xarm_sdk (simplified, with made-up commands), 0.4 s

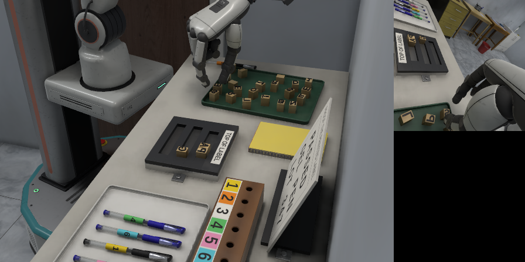R 496 -93 65, -4 -7 -100, -49 -87 8, 10, tips 29 42 177, 29 89 178, 7 57 90, -14 54 83, -30 53 78. Camera 1029 -981 598, -46 70 -55, 84 54 -2
arm.set_servo_cartesian([495.6, -93.1, 64.6, 175.4, 0.1, -29.1])
arm.set_gripper_position(60)
arm.move_thumb(29.1, 42.0, 177.1)
arm.move_index(29.4, 88.9, 177.6)
arm.move_middle(7.3, 57.0, 90.5)
arm.move_ring(-14.1, 53.6, 83.3)
arm.move_little(-30.3, 53.5, 77.7)

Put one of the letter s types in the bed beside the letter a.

arm.set_servo_cartesian([496.3, -92.7, 51.0, 175.4, 0.0, -29.1])
arm.set_gripper_position(58)
arm.move_thumb(28.9, 42.2, 176.6)
arm.move_index(29.4, 89.3, 177.7)
arm.move_middle(7.4, 57.1, 90.4)
arm.move_ring(-14.4, 53.6, 83.3)
arm.move_little(-29.6, 53.6, 77.7)
